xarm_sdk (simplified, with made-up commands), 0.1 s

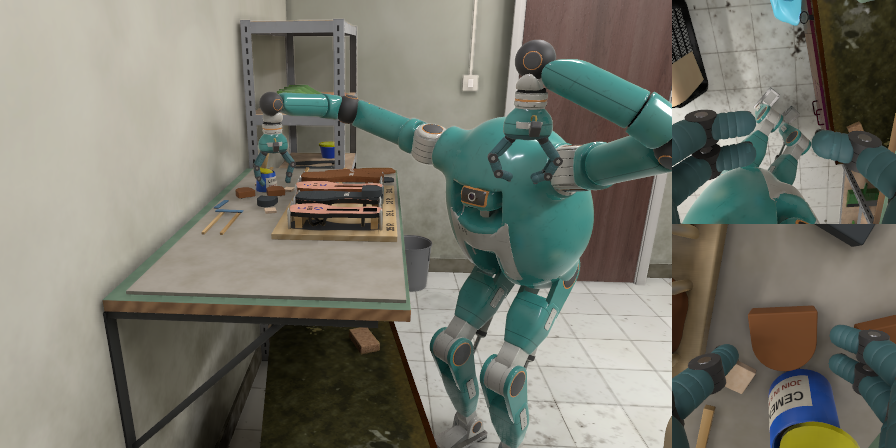R 469 -536 61, 0 0 -100, 94 -35 0, 65, tips 0 -42 146, 12 40 146, -12 41 147. L 367 273 199, 0 0 -100, 65 -76 0, 35, tips 0 27 130, 12 -26 131, -12 -26 131. Base. Camera 1284 868 466, -57 -76 -33, -80 60 -1
right.set_servo_cartesian([468.6, -535.7, 61.4, 179.9, -0.1, 69.3])
right.set_gripper_position(437)
right.move_thumb(0.0, -41.7, 145.5)
right.move_index(11.5, 40.0, 146.4)
right.move_middle(-11.5, 40.5, 146.6)
left.set_servo_cartesian([367.3, 272.7, 199.0, 179.8, 0.1, 40.8])
left.set_gripper_position(236)
left.move_thumb(0.0, 26.5, 129.7)
left.move_index(11.5, -25.5, 130.7)
left.move_middle(-11.5, -25.6, 130.9)
base.move(0.0, 0.0, 0.0)

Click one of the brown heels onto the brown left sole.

right.set_servo_cartesian([468.2, -535.2, 58.1, 179.9, -0.1, 69.2])
right.set_gripper_position(442)
right.move_thumb(0.0, -41.5, 145.4)
right.move_index(11.5, 40.4, 146.4)
right.move_middle(-11.5, 40.9, 146.7)
left.move_thumb(0.0, 26.1, 129.6)
left.move_index(11.5, -24.8, 130.6)
left.move_middle(-11.5, -25.1, 130.8)
base.move(0.0, 0.1, 0.0)
